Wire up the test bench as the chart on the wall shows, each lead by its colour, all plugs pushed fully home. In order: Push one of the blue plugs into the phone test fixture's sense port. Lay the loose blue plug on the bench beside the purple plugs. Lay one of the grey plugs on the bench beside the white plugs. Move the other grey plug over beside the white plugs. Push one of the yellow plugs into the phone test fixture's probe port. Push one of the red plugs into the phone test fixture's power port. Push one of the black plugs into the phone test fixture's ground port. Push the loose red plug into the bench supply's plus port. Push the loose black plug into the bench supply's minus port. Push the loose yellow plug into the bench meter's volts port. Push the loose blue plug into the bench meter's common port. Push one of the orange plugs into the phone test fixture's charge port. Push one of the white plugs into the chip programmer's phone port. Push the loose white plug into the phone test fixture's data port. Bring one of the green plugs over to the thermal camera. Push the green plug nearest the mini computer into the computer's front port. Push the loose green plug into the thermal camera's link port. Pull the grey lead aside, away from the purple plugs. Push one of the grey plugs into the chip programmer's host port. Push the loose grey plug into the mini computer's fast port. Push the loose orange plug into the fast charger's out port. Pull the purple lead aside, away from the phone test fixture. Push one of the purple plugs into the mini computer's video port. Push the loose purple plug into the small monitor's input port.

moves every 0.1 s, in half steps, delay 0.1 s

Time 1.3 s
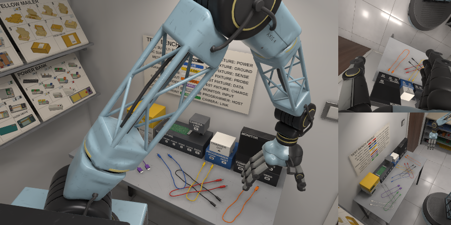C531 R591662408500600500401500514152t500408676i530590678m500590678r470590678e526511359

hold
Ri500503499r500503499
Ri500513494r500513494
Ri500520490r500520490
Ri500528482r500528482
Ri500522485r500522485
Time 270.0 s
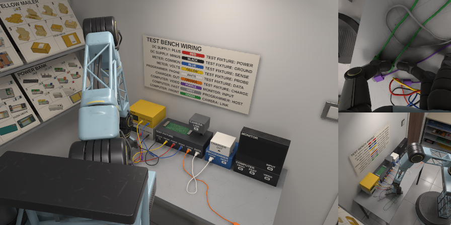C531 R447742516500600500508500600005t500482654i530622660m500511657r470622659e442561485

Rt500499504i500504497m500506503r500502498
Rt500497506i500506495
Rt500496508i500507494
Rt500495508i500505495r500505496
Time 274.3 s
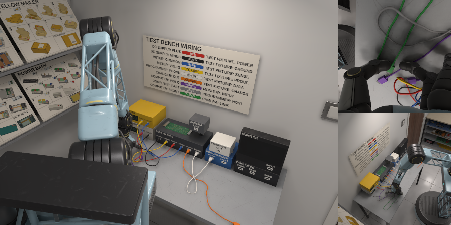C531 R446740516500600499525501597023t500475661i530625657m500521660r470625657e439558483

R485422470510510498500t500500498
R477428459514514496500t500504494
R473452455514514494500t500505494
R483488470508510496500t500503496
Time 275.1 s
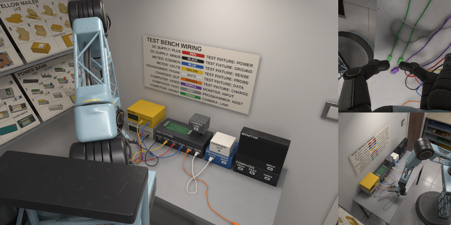C531 R441727507504599509535490593022t500476658i530625657m500521660r470625657e436545474

hold
R500500500
hold
hold
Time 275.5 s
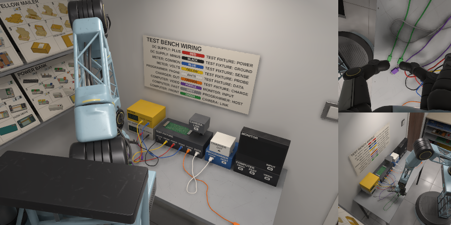C531 R441727507504599509535490593022t500476658i530625657m500521660r470625657e435545474

R500524498
R500550498
R498568496
R498566498502500500500
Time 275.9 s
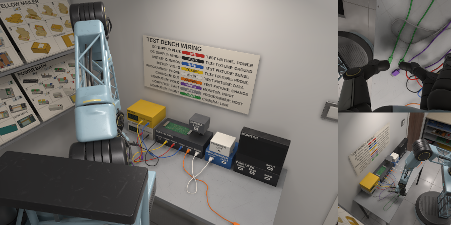C531 R441735507504600509535490593022t500476658i530625657m500521660r470625657e437552479

R498550496
R500530498
R500516500
R502510500
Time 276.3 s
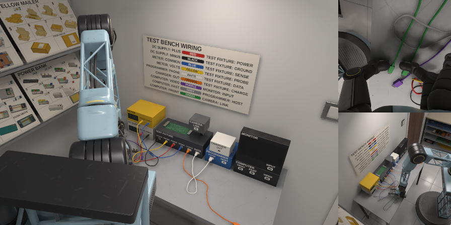C531 R441743506504599510535490593021t500477657i530625657m500521660r470625657e438559483

R502510502
hold
Rt500498503
hold
Rt500498504
hold
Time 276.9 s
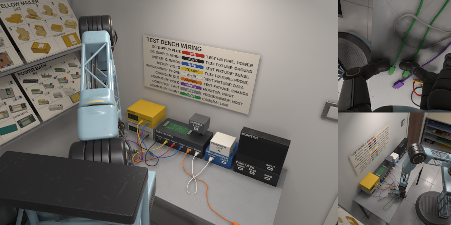C531 R441743506503600509535490593021t500477656i530625657m500521660r470625657e439559483

hold
R504506502t500501502m500496500
R506504500t500503502m500495500
Rm500495500
Rt500503501m500495500
Rt500502501m500495500
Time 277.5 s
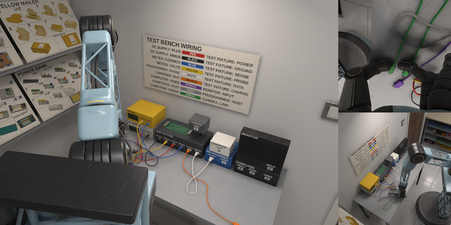C531 R441743506503599510535490593011t500481657i530625657m500515660r470625657e439559483

Rt500502501m500495500
Rt500502501m500495500
Rt500503502m500495500
Rt500499501m500499499
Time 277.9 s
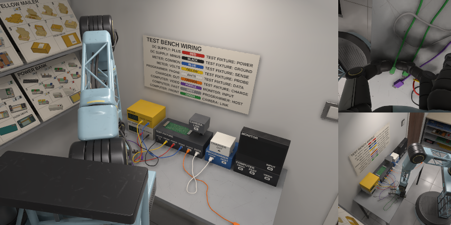C531 R441743506503599510535490593005t500483657i530625657m500511661r470625657e439559483

Rt500501500i500497502m500496497r500498502
Rt500503499i500493506m500492496r500494505
Rt500504499i500493506m500491496r500493506
Ri500492506r500493506
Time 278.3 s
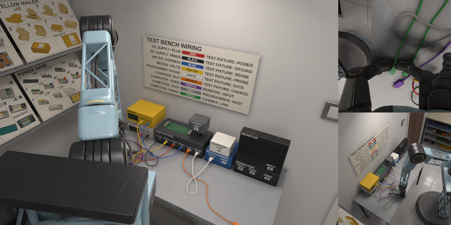C531 R441743506503599510535490593004t500483657i530620661m500509659r470620661e439559483

Ri500492506r500492506
R500496502i500492506r500492506
R500488502t500505499i500492505r500492506
R500478502i500492505m500495498r500492505
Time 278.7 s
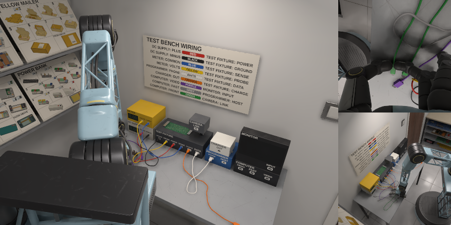C531 R441742506504599510535489593000t500484657i530610668m500506658r470612668e439558483

R502468500t500502500i500492505m500498500r500495503
R500466498i500493504m500499500r500500499
R500468498t500502500i500498501m500498500r500500499
R500474498i500501499r500499500
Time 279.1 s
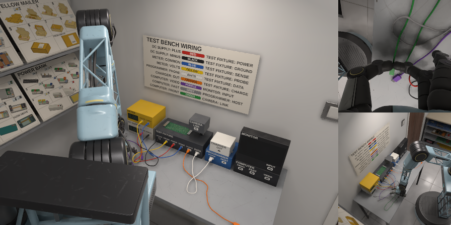C531 R441735506504599510535489593000t500485658i530602672m500506659r470607670e438552479

R500480502i500504498
R500490500t500503499m500497499
Ri500503499r500501500
Ri500501499
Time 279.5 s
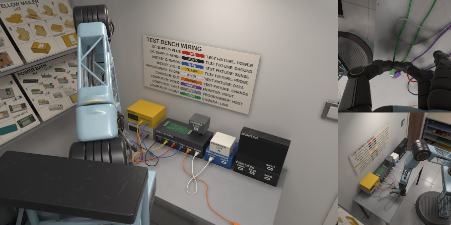C531 R441733506504599510535489593000t500486658i530606671m500506660r470606670e437550478

hold
hold
Rt500504498m500494497
Rt500506497i500497502m500491495r500497501
Ri500493504r500496502
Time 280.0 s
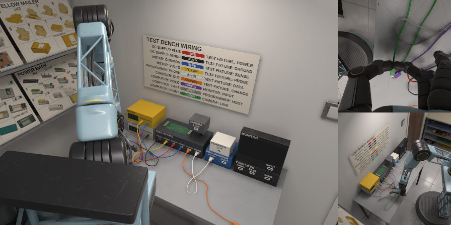C531 R441733506504599510535489593000t500486658i530606670m500506660r470607670e437550478

Ri500492504r500494503
Rt500506497i500492504m500490495r500492504
Rm500490494
Ri500507496r500509495
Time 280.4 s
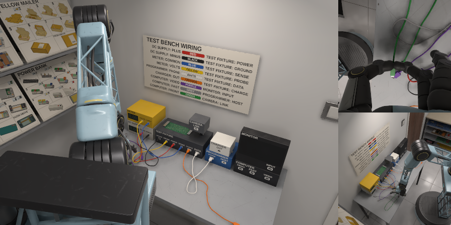C531 R441733506504599510535489593000t500486658i530597675m500506660r470598674e437550478

Ri500512493r500512493
Ri500512493r500512493
Ri500512492r500512492
Ri500512492r500512492
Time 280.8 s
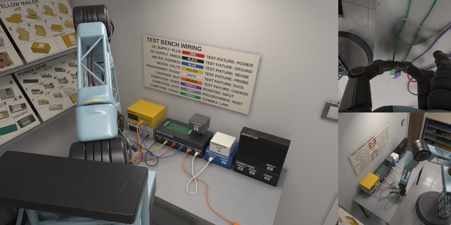C531 R441733506504599510535489593000t500486658i530610668m500506660r470612667e437550478

Ri500511492r500511491
Ri500508494r500509492
Ri500506495
hold
